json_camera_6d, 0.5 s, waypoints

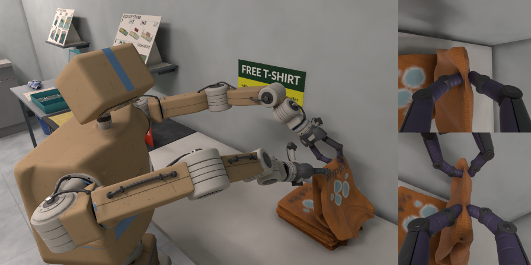R 383 126 960, 85 10 52, 53 -20 -83, 1, tips 0 -10 144, 0 8 145. L 455 93 1015, 72 69 3, 43 -41 -81, 2, tips 0 12 145, 0 -7 143. Base. Camera 1579, -5 -90 -44
{"right": {"position": [0.383, 0.126, 0.960], "rotation": [-0.024, -0.974, 0.224, 0.526, -0.202, -0.826], "gripper": 0.001, "thumb": [0.000, -0.010, 0.144], "index": [0.000, 0.008, 0.145]}, "left": {"position": [0.455, 0.093, 1.015], "rotation": [0.543, -0.596, 0.592, 0.425, -0.413, -0.805], "gripper": 0.002, "thumb": [0.000, 0.012, 0.145], "index": [0.000, -0.007, 0.143]}, "base": [0.000, 0.000, 0.000]}

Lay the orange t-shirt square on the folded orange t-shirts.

{"right": {"position": [0.330, 0.180, 1.061], "rotation": [0.248, -0.954, -0.167, 0.645, 0.291, -0.706], "gripper": 0.000, "thumb": [0.000, 0.014, 0.130], "index": [0.000, -0.025, 0.122]}, "left": {"position": [0.402, 0.146, 1.116], "rotation": [0.610, -0.619, 0.495, 0.573, -0.086, -0.815], "gripper": 0.000, "thumb": [0.000, -0.014, 0.131], "index": [0.000, 0.025, 0.122]}, "base": [0.000, 0.000, 0.000]}
